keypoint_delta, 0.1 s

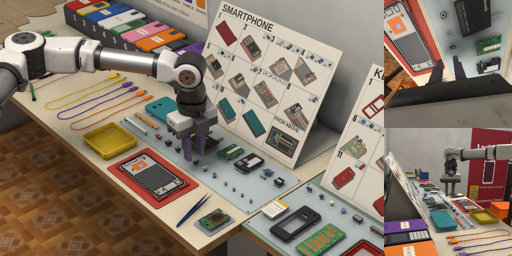R -37 894 1221, -1 100 0, 82 1 57, 25. Camera 949, -3 56 83, 100 5 0

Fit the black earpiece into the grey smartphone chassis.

R502519520500500499496500505
